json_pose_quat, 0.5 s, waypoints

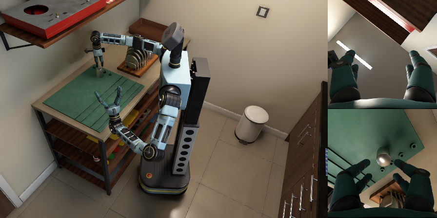R 583 -408 982, -1 -1 -100, 34 -94 0, 50, tips 19 -33 131, 19 33 131, -19 33 131, -19 -33 131. L 412 134 1189, 24 -44 86, 90 43 -2, 112, tips 19 66 131, 19 -66 131, -19 -66 131, -19 66 131. Base. Camera 193 1150 2128, -7 -69 -72, -100 0 10
{"right": {"position": [0.583, -0.408, 0.982], "rotation": [0.001, 0.985, 0.172, -0.007], "gripper": 0.050, "thumb": [0.019, -0.033, 0.131], "index": [0.019, 0.033, 0.131], "middle": [-0.019, 0.033, 0.131], "ring": [-0.019, -0.033, 0.131]}, "left": {"position": [0.412, 0.134, 1.189], "rotation": [0.816, 0.130, 0.226, -0.516], "gripper": 0.112, "thumb": [0.019, 0.066, 0.131], "index": [0.019, -0.066, 0.131], "middle": [-0.019, -0.066, 0.131], "ring": [-0.019, 0.066, 0.131]}, "base": [0.000, 0.000, 0.000]}

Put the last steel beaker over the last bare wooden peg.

{"right": {"position": [0.587, -0.413, 0.914], "rotation": [-0.001, 0.986, 0.167, 0.002], "gripper": 0.051}, "left": {"position": [0.411, 0.133, 1.190]}}
